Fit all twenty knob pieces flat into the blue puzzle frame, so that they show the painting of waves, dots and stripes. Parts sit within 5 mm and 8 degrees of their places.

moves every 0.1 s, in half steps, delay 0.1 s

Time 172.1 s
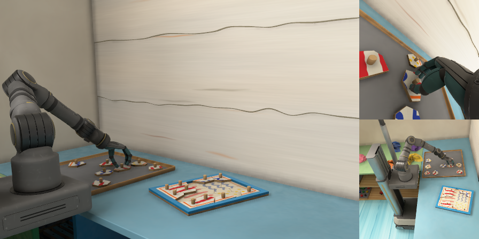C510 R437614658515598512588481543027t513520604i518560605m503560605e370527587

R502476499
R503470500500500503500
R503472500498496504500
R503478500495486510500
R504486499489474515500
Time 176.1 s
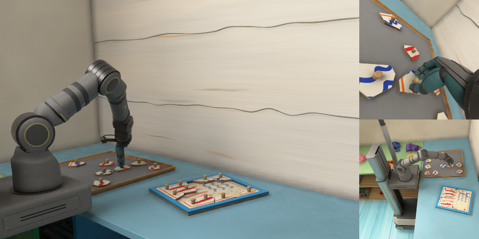C510 R437614657500600500481500598015t514526605i518555606m503554606e442521568

Ri500493499m500494499
hold
hold
Rt499502500m501496499
Rt499503499m501495499
Rt498504499m501495498
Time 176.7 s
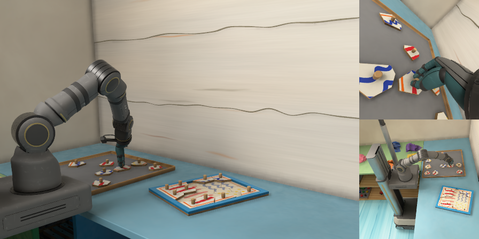C510 R437614657500600500481500598006t514530605i518548606m503548606e442521568

Rt498504498m501495498
Rt498505498m501495497
Rt498506498m500496497
hold
hold
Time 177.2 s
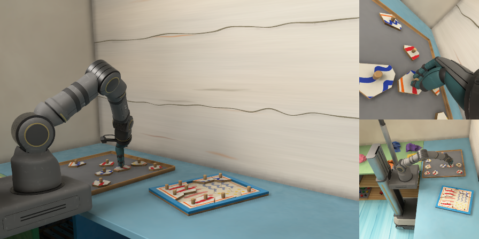C510 R437614657500600500481500598005t513530604i518548606m504548605e442521568

hold
hold
hold
R500496500
R500490500
R500480500
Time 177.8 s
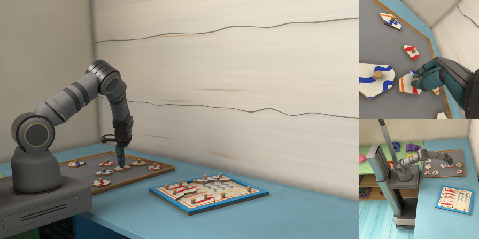C510 R437613657500600500481500598005t513530604i518548606m504548605e442521568

R502466499
R502454499
R502454499
R500462500
hold
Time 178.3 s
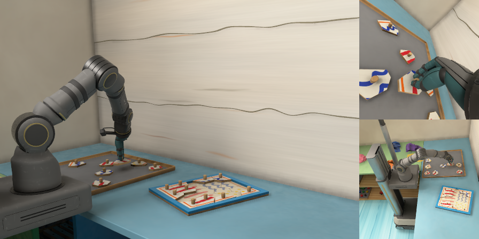C510 R437605657500600500481500598005t513530604i518548606m504548605e440517565

R502488499
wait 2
R500500500
hold
R503500497499502498500
R509498495499504498500
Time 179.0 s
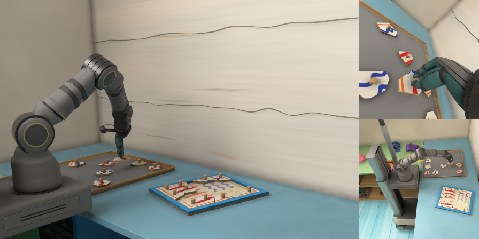C510 R437604657500600500481500598005t513530604i518548606m504548605e440517565

R524496485497516500500
R546496468494532500500
R566496450492548499500
R583496437490560501500
R594494431489568502500
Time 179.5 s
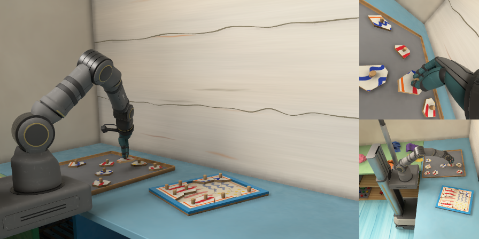C510 R445604651500600496501504600005t513530604i518548606m504548605e435510563

R598494427490572504500
R600494426491574502500
R600496426494574502500
R600496426497574503500
R601498424500574500500
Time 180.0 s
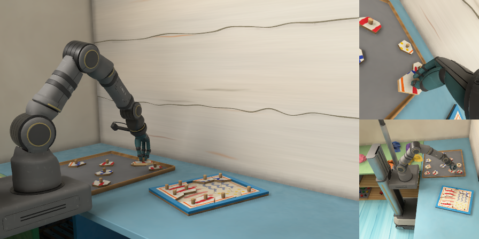C510 R465603635494599492551510585005t513530604i518548606m504548605e426504562

R601498424502574499500
R600500423502572496500
R598500424503572495500
R598502424505572493500
R598502424503574492500
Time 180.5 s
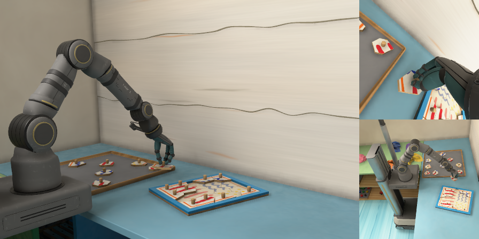C510 R486603619491600498588509547005t513530604i518548606m504548605e422505567

R598502424502574490500
R594502428502570490500
R587504432501566492500
R575508442499556493500
R558512454499544496500
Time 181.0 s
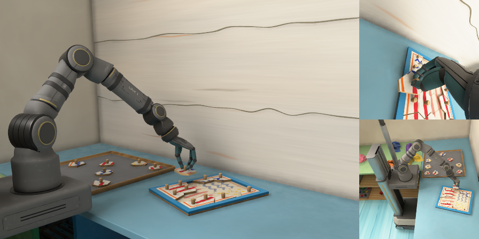C510 R505604603497600503600503497005t513530604i518548606m504548605e422512576

R542514469499530496500
R525512480500518497500e514518509
R512508489
R506504495500504500500
R502500499
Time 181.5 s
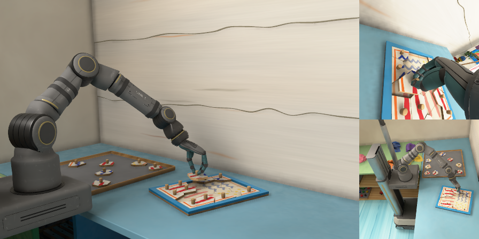C510 R513606597500600503598501479005t513530604i518548606m504548605e424516579

hold
hold
R500510500
R500520500
R500526500
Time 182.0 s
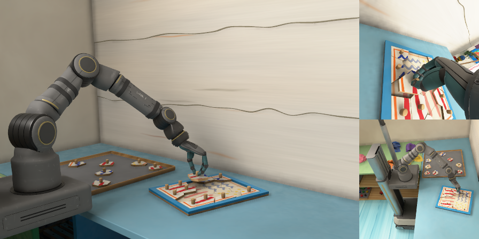C510 R513607597500600503598501478005t513530604i518548606m504548605e424516579

R500522500
hold
hold
hold
R502500499
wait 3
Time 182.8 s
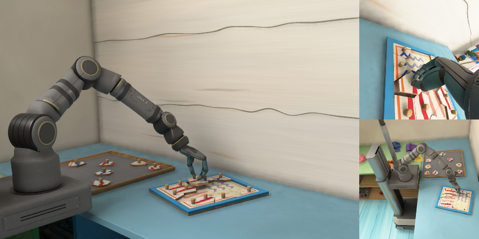C510 R513611597500600503598501478005t513530604i518548606m504548605e425518580

R503502500
R503504500
R503508500
R502510499
R496510501499502498500
R493508504
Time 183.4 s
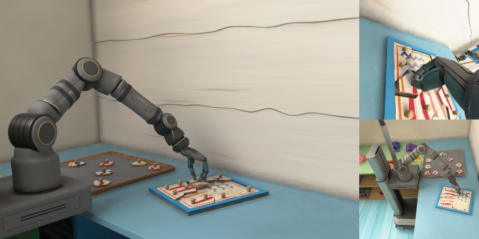C510 R513612598500600503598501478005t513530604i518548606m504548605e426519581

R491506505
R493504504
R496506501
R498506501
hold
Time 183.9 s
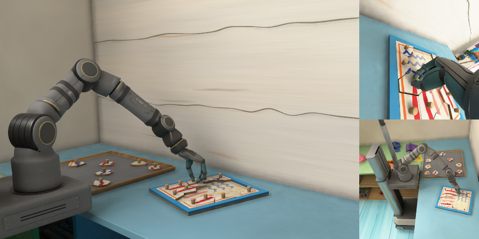C510 R511614598501600502597500478005t513530604i518548606m504548605e425520582

R500502500
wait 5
R500502500
hold
hold
Rt497487500i500507500m500507499
Rt498488499i499507500m501507499
Rt499488499i499507500m501507499
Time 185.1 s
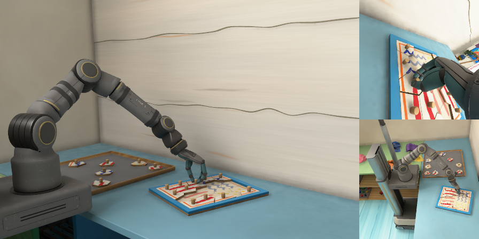C510 R511614598501600502597500478016t511523604i518553605m504552604e425521583

Rt499492499i500508500m500509500
Rt499498500m499507501
Ri501504500m499504502
Rt499502501i500501500
hold
hold
